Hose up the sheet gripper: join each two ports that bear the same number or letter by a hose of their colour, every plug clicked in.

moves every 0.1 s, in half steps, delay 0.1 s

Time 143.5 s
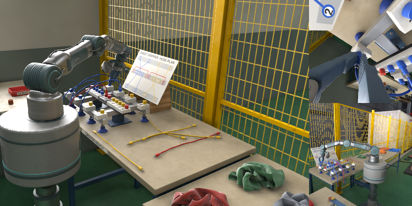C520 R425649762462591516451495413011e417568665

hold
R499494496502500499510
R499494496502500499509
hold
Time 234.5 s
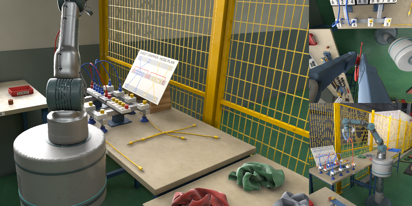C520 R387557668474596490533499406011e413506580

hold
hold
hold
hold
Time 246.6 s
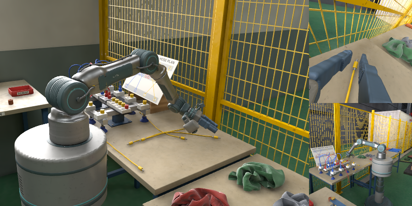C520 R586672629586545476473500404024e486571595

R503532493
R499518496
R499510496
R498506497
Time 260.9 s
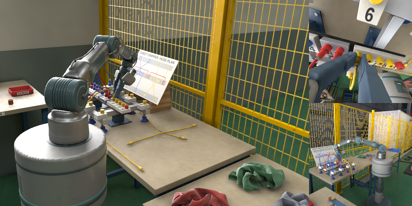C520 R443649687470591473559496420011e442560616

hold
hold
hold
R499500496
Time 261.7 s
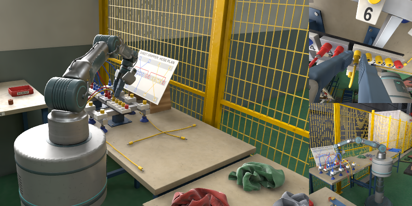C520 R444647687470591473559496420020e442559616

R567438484483530490500
R575442451471552487500
R566462423459568488500
R547484407452576488500
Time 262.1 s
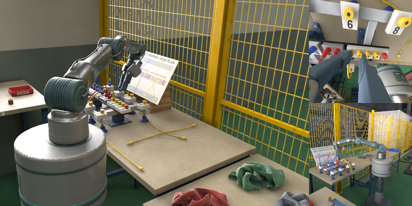C520 R456637685469590470543485411024e448562615

R536498403448578486500
R528506406448576483500
R527512407448574479500
R525518411449572473500
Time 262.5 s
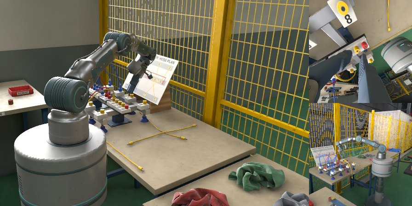C520 R464636668459582460490452413024e456554609

R524524414451572469500
R523528419453572465500
R524530421453572462500
R526532423455570458500
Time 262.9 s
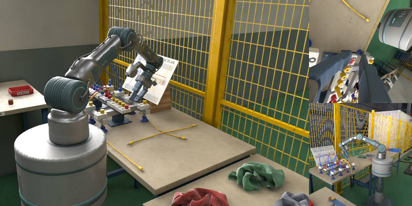C520 R470641651453576456441436451024e462548603

R527534421457570457500
R526534423458570456500
R527536421460570455500
R527538424462570454500
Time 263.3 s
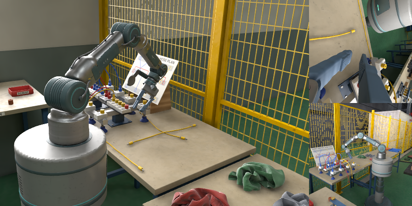C520 R475648635453577456413451507024e466542598

R527538424463568452500
R524534431468562456500
R521526443475552466500
R514516461485536476500
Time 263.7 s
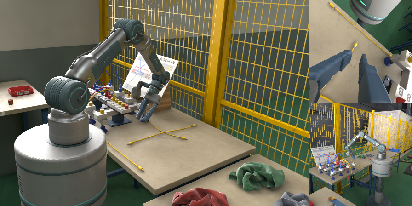C520 R481656621458580457419487557024e469538592

R506506481
hold
hold
hold
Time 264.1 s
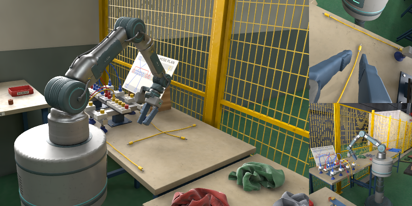C520 R483659616459581459428499570024e471536590

R475518476483500514500
R448538456466502532500
R433556445457502543500
R438556448458502545500
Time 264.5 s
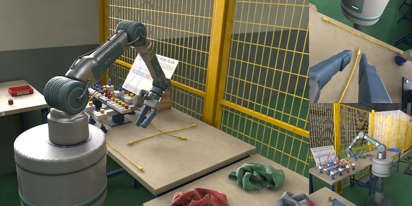C520 R478662612452572450428500570024e473543594

R456558460469500532500
R479558478484500516500
R491544491496500505500
R496530495
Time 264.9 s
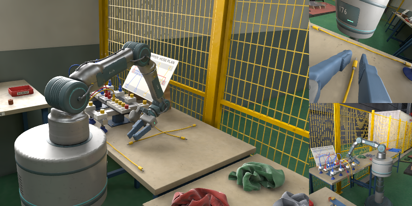C520 R470674605438548437429500570024e478565600

R499518498
R500512497
hold
hold
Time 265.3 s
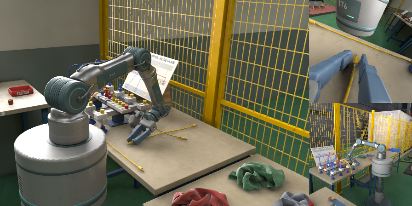C520 R469679604438547437429500570024e478570601

R500500493
R499500488499500498495
hold
hold
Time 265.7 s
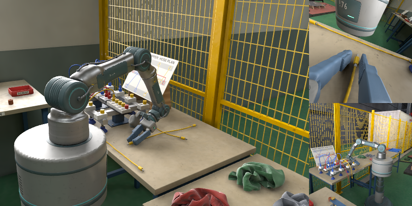C520 R470679604438547437429500570024e478570601

hold
R497500492
R497500492500498500481
hold
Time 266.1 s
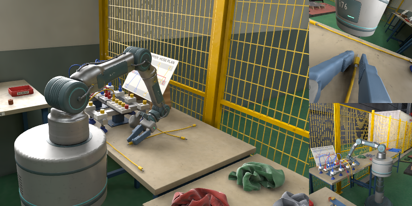C520 R470679604438547437429500570019e479570601

hold
hold
R498494497
R500484497
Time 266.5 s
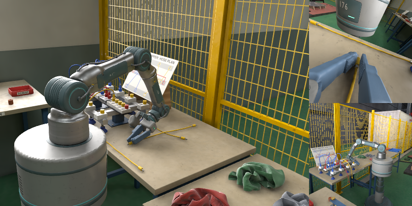C520 R470679603438547437428500570011e478570601

R503470500
R508454504
R506456505
R504474502
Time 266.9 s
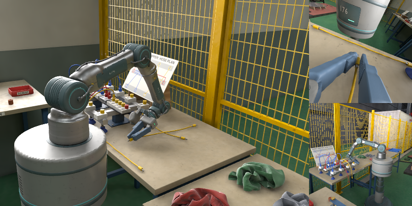C520 R471673604439547437428500570010e478566600

hold
hold
hold
R502458496502500499500
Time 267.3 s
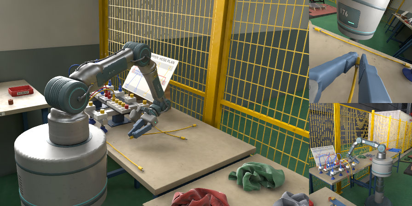C520 R471671605438547437428500570010e478564600

R506418498505496496500
R516384498513486491500
R522376499518476487500
R526368506523466484500
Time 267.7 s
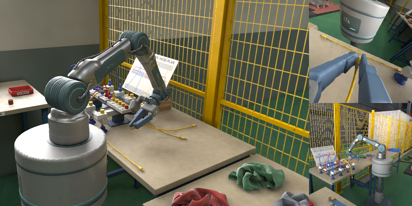C520 R473655604444553436424499565010e475551597

R525368514524458482500
R522368521527452483500
R520370525528448485500
R519368526529444489500
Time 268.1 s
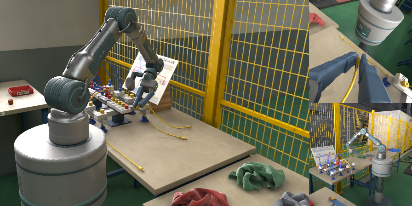C520 R478633607467568435410499544010e461526588

R515368528529440492500
R511370532528438495500
R504370536528434497500
R498370538526428501500
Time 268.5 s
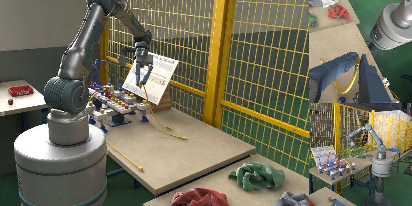C520 R481603615500584446400499498010e446508575

R491372539523424505500
R479376542523420508500
R464384543524418512500
R443404541523416518500
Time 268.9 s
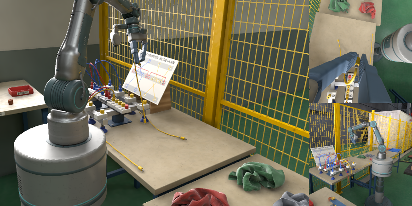C520 R478578624521592467416500446010e434497560

R425426539522416524500
R410446535519416530500
R399456531515416534500
R390468522511416536500
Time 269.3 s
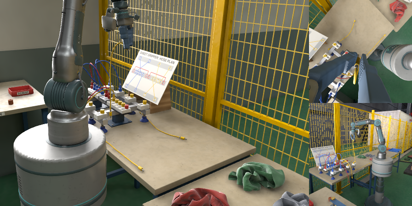C520 R463564632516598492460499408010e426491547

R384474514507416537500
R384480502501416536500
R385484494495414533500
R388488482486416532500
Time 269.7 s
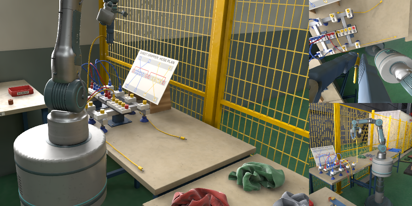C520 R443560635497600499511499401010e423490543

R395490474477418529500
R411492468470428524500
R431494469468442518500
R461496476478466511500
